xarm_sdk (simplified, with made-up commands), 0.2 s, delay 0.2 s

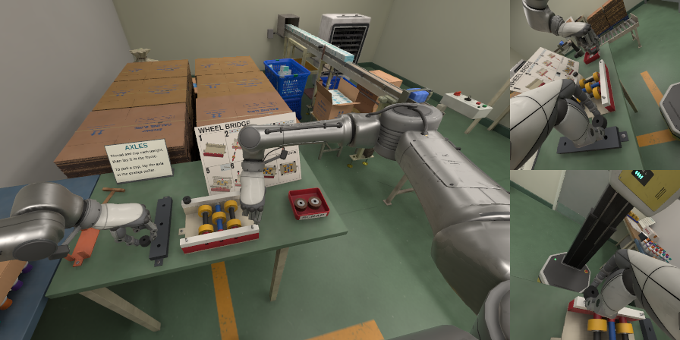R 483 -83 136, 0 -1 -100, -96 26 0, 11, tips 15 31 134, 17 68 135, 7 48 68, -11 46 61. L 464 239 138, 0 0 -100, -36 93 1, 10, tips 15 -32 134, 21 -69 136, 7 -48 69, -12 -46 60. Base. Camera 137 -13 665, 71 -13 -69, -18 -98 0
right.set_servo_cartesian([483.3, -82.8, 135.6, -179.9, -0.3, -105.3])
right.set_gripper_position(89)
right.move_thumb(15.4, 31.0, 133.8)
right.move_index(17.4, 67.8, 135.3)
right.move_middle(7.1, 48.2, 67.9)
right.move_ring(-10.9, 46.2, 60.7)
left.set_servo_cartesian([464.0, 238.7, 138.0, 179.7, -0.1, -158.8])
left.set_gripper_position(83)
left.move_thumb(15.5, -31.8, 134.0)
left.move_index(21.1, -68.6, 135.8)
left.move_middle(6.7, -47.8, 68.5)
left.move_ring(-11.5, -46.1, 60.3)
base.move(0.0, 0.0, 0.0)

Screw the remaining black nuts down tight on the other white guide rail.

right.set_servo_cartesian([485.7, -68.0, 123.1, -180.2, 0.0, -104.7])
right.set_gripper_position(0)
right.move_thumb(17.6, 57.9, 124.1)
right.move_index(21.9, 40.5, 124.4)
right.move_ring(-10.9, 46.0, 60.7)
left.set_servo_cartesian([475.0, 153.6, 135.6, 180.3, 0.0, -149.6])
left.set_gripper_position(0)
left.move_thumb(19.5, -59.8, 124.0)
left.move_index(21.3, -42.4, 124.9)
left.move_middle(6.7, -48.8, 67.6)
left.move_ring(-11.0, -45.7, 60.7)
base.move(0.0, 0.1, 0.0)
